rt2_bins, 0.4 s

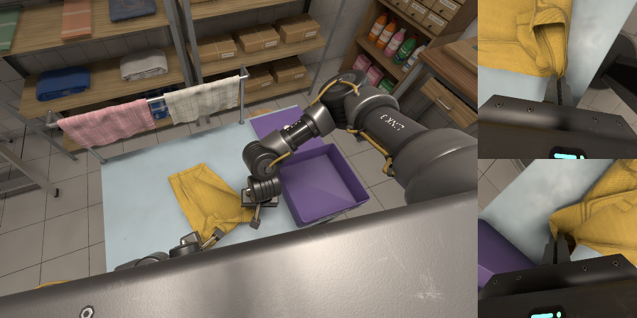R 332 -122 55, 6 1 -100, 20 98 2, 3. L 242 83 21, 26 -6 -96, -94 -25 -24, 5. Base. Head -12 60. Camera 115 -14 787, 49 -10 -87, -21 -98 0

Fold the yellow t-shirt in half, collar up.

0 126 125 122 128 128 128 252 122 127 130 130 131 126 195 128 128 128 128 128
